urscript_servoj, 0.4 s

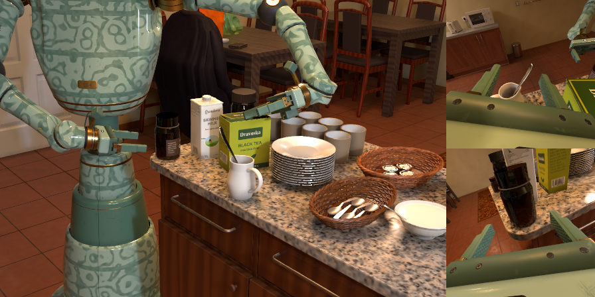R joints 50 6 -105 68 -28 46 -135, 248 173 957, -41 89 -18, 91 42 -1, 100. L joints 63 82 -108 60 -134 -97 56, 380 510 1100, 53 -82 -20, -82 -44 -38, 70. Torso joints 486. Camera 1774 534 1533, -93 -7 -36, -8 100 2
servoj([0.8714, 0.1022, -1.8321, 1.1885, -0.4901, 0.7957, -2.3590]) # right
rq_move(23) # right
servoj([1.0938, 1.4304, -1.8806, 1.0538, -2.3341, -1.6844, 0.9736]) # left
rq_move(92) # left
set_torso([0.486])

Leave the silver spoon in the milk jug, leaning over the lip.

servoj([0.8835, 0.1323, -1.8284, 1.2064, -0.4967, 0.8202, -2.3643]) # right
servoj([1.0937, 1.4310, -1.8798, 1.0532, -2.3322, -1.6901, 0.9764]) # left
